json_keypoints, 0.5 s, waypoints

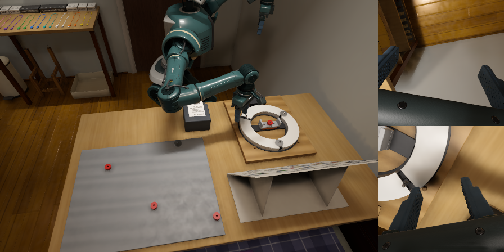R 377 -395 114, 7 -4 -100, -43 -90 1, 54. L 389 150 265, 0 0 -100, 0 100 0, 110. Base. Camera 321 -1083 792, -16 63 -76, 96 27 1
{"right": {"points": [368.3, -389.5, 233.6, 392.7, -361.4, 113.8, 360.8, -427.8, 114.3]}, "left": {"points": [388.9, 150.5, 385.4, 388.7, 215.4, 265.3, 388.9, 85.4, 265.5]}, "base": [0.0, 0.0, 0.000]}

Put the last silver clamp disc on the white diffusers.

{"right": {"points": [208.7, -498.2, 231.9, 231.3, -469.6, 111.8, 190.7, -531.1, 112.1]}, "left": {"points": [388.6, 150.5, 385.5, 388.6, 215.4, 265.5, 388.8, 85.4, 265.5]}, "base": [-0.1, 0.0, 0.000]}
